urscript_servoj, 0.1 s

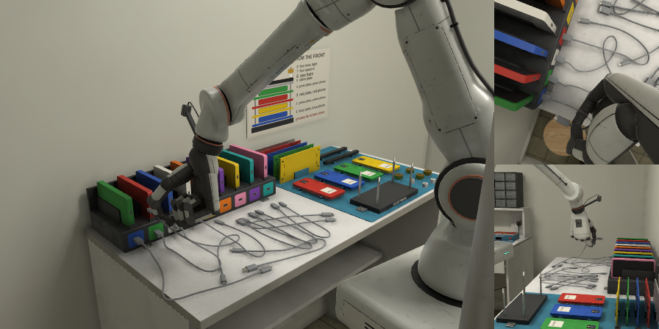R joints -27 19 112 14 39 94, 567 357 119, 17 83 -53, 4 -55 -84, 0, tips 24 58 155, 27 73 158, 9 64 89, -14 61 79, -31 60 72. Torso joints 518. Base. Camera -317 684 572, 79 -51 -34, -55 -84 -2
servoj([-0.4644, 0.3331, 1.9547, 0.2424, 0.6846, 1.6434])
rq_move(255)
set_thumb([0.024, 0.058, 0.155])
set_index([0.027, 0.073, 0.158])
set_middle([0.009, 0.064, 0.089])
set_ring([-0.014, 0.061, 0.079])
set_little([-0.031, 0.060, 0.072])
set_torso([0.518])
set_base([0.000, 0.000, 0.0000])

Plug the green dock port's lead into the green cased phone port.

servoj([-0.4254, 0.3311, 1.9986, 0.4741, 0.6532, 1.4592])
set_thumb([0.029, 0.085, 0.137])
set_index([0.034, 0.045, 0.136])
set_middle([0.009, 0.064, 0.088])
